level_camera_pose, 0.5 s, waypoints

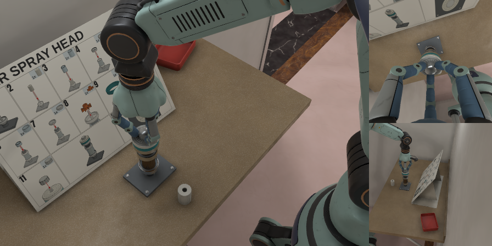R -79 620 462, 0 100 0, 100 0 0, 22, tips 0 -19 147, 17 9 148, -16 9 147. Base. Camera 790, 0 79 61, 100 0 0
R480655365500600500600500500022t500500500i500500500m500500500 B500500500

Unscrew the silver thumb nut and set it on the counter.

R480655365500600500577500564004t500509495i486493493m513493494
